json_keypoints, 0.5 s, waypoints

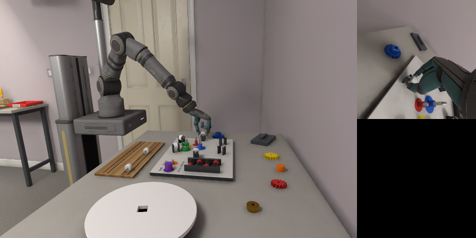R 558 -113 46, 1 2 -100, 100 1 1, 9, tips 13 23 104, 13 52 105, 6 37 53. Base. Camera 691 -1020 319, -25 94 -22, 97 25 -5
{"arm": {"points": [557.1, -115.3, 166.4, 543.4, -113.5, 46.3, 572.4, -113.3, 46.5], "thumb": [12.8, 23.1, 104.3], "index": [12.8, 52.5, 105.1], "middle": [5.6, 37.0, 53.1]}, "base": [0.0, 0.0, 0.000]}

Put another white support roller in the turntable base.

{"arm": {"points": [556.8, -115.1, 162.1, 547.6, -113.3, 42.0, 567.6, -113.1, 42.2], "thumb": [13.3, 25.8, 103.7], "index": [13.3, 49.4, 104.6], "middle": [5.5, 37.0, 53.0]}}
